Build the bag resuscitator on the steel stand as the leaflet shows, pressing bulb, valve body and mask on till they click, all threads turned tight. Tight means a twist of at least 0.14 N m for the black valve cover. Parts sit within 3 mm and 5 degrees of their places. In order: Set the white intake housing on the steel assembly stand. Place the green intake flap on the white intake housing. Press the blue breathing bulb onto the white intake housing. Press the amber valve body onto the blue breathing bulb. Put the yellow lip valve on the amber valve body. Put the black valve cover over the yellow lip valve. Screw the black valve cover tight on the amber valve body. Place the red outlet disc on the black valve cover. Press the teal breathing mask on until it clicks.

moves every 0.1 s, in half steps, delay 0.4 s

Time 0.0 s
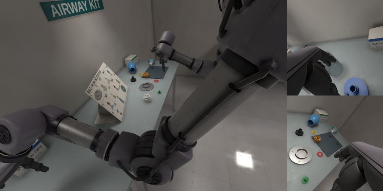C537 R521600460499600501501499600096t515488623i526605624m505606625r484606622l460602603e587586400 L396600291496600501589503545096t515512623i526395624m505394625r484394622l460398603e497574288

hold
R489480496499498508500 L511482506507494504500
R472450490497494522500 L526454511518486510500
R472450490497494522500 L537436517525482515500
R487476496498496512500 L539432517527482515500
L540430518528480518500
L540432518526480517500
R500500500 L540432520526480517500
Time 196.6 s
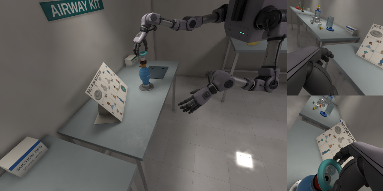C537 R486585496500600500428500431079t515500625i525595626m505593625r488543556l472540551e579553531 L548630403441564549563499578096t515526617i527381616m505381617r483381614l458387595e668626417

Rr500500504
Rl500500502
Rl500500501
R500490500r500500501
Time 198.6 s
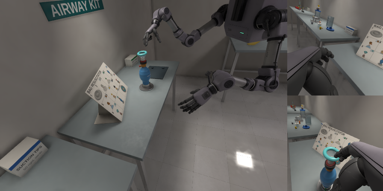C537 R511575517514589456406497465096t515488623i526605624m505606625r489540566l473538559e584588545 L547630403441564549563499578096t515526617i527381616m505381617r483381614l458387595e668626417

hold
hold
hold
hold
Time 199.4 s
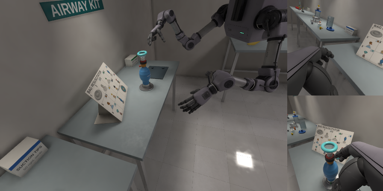C537 R517577523514582445403500475096t515488623i526605624m505606625r489540566l473538559e589598554 L548630403441564549563499578096t515526617i527381616m505381617r483381614l458387595e668626417

hold
hold
hold
hold
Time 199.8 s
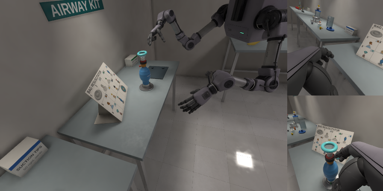C537 R517577523514582445403500475096t515488623i526605624m505606625r489540566l473538559e589598554 L548630403441564549563499578096t515526617i527381616m505381617r483381614l458387595e668626417

hold
hold
hold
hold
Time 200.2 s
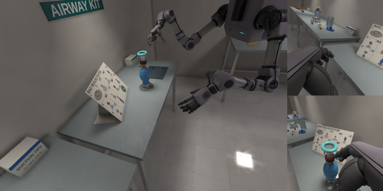C537 R517577523514582445403500475096t515488623i526605624m505606625r489540566l473538559e589598554 L548630403441564549563499578096t515526617i527381616m505381617r483381614l458387595e668626417

done
